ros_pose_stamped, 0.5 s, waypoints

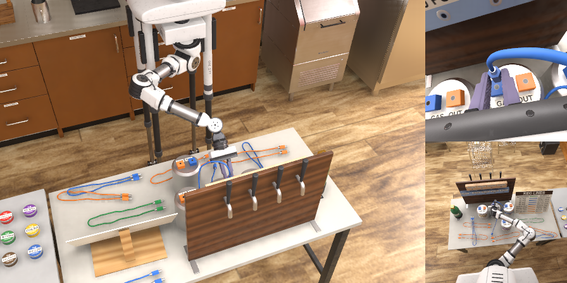R 870 -32 983, 74 0 -67, -1 -100 -1, 17. Base. Camera 2010 -556 2450, -66 26 -71, 36 93 1
pose: {position: {x: 0.8696, y: -0.0324, z: 0.9829}, orientation: {x: -0.913, y: 0.007, z: -0.408, w: 0.001}}
gripper: {position: 0.0175}
base: {forward: 0.0000, left: 0.0000, turn_left: 0.000}

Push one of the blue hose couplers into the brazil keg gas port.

pose: {position: {x: 0.8632, y: -0.0249, z: 0.9733}, orientation: {x: -0.915, y: 0.005, z: -0.404, w: -0.003}}
gripper: {position: 0.0000}
